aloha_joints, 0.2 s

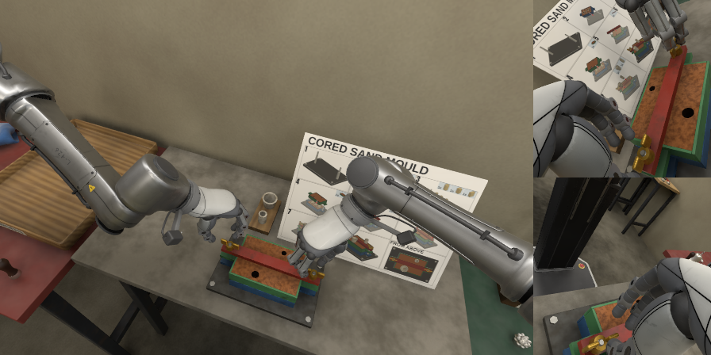R joints 71 71 -76 109 127 -73 -87, 509 -264 139, 0 0 -100, -65 76 0, 23, tips 16 35 132, 25 77 136, 4 72 133, -11 44 71. L joints 91 40 -106 128 31 -51 88, 507 -55 140, 1 0 -100, -71 71 0, 36, tips 14 -24 134, 29 -74 134, 7 -79 135, -11 -43 71. Torso joints 772. Base. Camera 198 -219 707, 66 17 -73, 32 -94 7
[1.580, 0.707, -1.845, 2.234, 0.548, -0.894, 1.538, 0.35, 0.014, -0.024, 0.134, 0.029, -0.074, 0.134, 0.007, -0.079, 0.135, -0.011, -0.043, 0.071, 1.241, 1.241, -1.320, 1.908, 2.218, -1.278, -1.516, 0.22, 0.016, 0.035, 0.132, 0.025, 0.077, 0.136, 0.004, 0.072, 0.133, -0.011, 0.044, 0.071, 0.772, 0.000, 0.000, 0.000]

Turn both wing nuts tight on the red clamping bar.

[1.601, 0.840, -1.890, 2.296, 0.536, -0.799, 1.463, 0.57, 0.012, -0.012, 0.134, 0.027, -0.089, 0.135, 0.007, -0.090, 0.135, -0.011, -0.043, 0.072, 1.282, 1.177, -1.338, 1.878, 2.207, -1.179, -1.359, 0.34, 0.014, 0.025, 0.134, 0.025, 0.078, 0.136, 0.007, 0.077, 0.134, -0.011, 0.043, 0.071, 0.773, 0.000, 0.000, 0.000]
